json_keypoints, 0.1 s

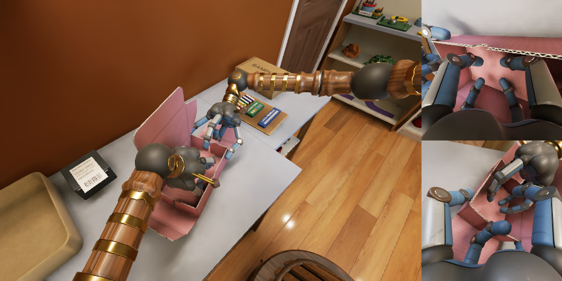R 670 -78 66, -28 85 -45, 95 31 -2, 155, tips 0 -65 180, 72 0 179, -5 110 178, 26 0 113. L 660 12 34, 14 -47 -87, -85 40 -35, 58, tips 0 39 178, 39 0 179, 0 -39 179, -40 0 179. Base. Camera 379 229 623, 44 -46 -77, -73 -68 -1
{"right": {"points": [704.2, -179.4, 120.0, 587.0, -104.5, 67.5, 753.9, -50.6, 64.9], "thumb": [0.0, -64.6, 179.7], "index": [72.0, 0.2, 178.9], "middle": [-5.4, 110.5, 177.6], "ring": [25.9, -0.4, 112.9]}, "left": {"points": [643.6, 69.2, 138.4, 626.9, 28.1, 20.3, 693.2, -3.4, 47.8], "thumb": [0.0, 38.6, 178.1], "index": [39.2, 0.0, 178.6], "middle": [0.0, -39.3, 178.8], "ring": [-40.1, 0.0, 178.9]}, "base": [0.0, 0.0, 0.000]}

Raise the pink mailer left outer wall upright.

{"right": {"points": [706.7, -178.1, 120.5, 598.3, -99.9, 66.1, 751.3, -51.9, 66.4], "thumb": [0.0, -51.4, 178.1], "index": [71.9, 0.2, 178.8], "middle": [-2.1, 101.5, 181.0], "ring": [26.1, -0.3, 112.9]}, "left": {"points": [641.8, 69.4, 128.6, 618.8, 30.1, 8.4, 696.7, -6.7, 40.9], "thumb": [0.0, 51.7, 182.1], "index": [39.6, 0.0, 178.7], "middle": [0.0, -39.7, 178.9], "ring": [-46.3, 2.9, 181.8]}, "base": [0.0, 0.1, 0.000]}
